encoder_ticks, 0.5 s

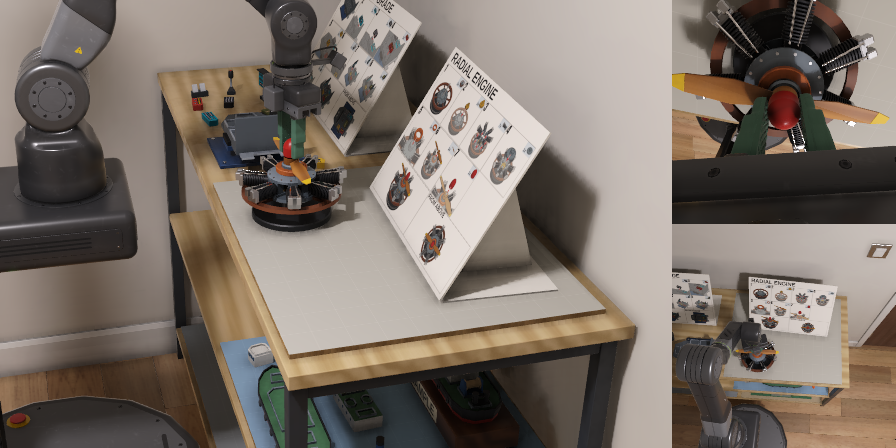R joints 3 28 105 0 46 157, 442 -86 136, 0 0 -100, 34 -94 0, 27. Torso joints 463. Base. Camera 67 -1748 836, 24 86 -44, 97 -26 1
2085,2372,3247,2050,2573,3832,27,463,0,0,2048

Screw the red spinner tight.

2084,2370,3248,2045,2574,3908,38,463,0,0,2048
